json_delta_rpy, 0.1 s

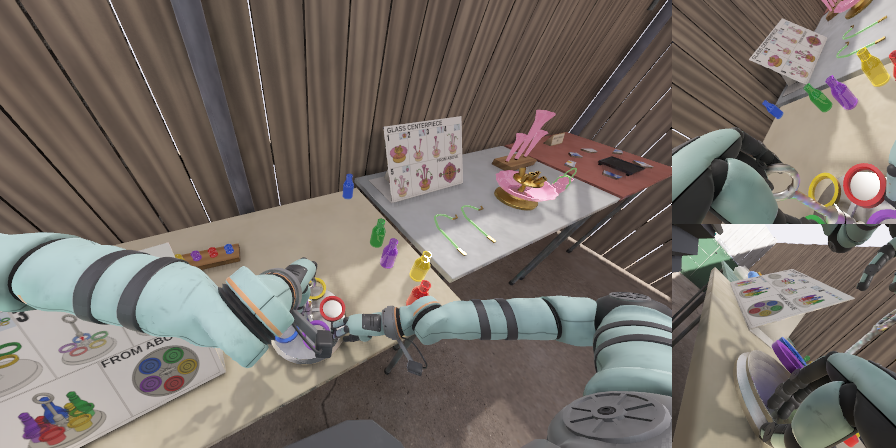R 336 -127 23, 19 41 -89, 36 81 45, 12, tips 13 27 104, 20 52 106, 5 52 105. L 371 -60 194, 13 -8 -99, -85 51 -15, 34, tips 13 -9 105, 11 -74 105, 5 -37 62. Base. Head -18 35. Camera 154 -28 571, 69 -25 -68, -31 -95 5

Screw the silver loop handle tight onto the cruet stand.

{"right": {"position": {"x": -0.1, "y": -0.4, "z": 0.0}, "grip": 0.13, "middle": {"middle_x": 0.3, "middle_y": 0.9, "middle_z": 0.4}}, "left": {"position": {"x": -1.7, "y": 6.3, "z": -0.1}, "rotation": {"roll": 0.0, "pitch": -0.1, "yaw": 1.3}, "grip": 0.41, "index": {"index_x": 1.1, "index_y": 0.8, "index_z": -0.2}}}
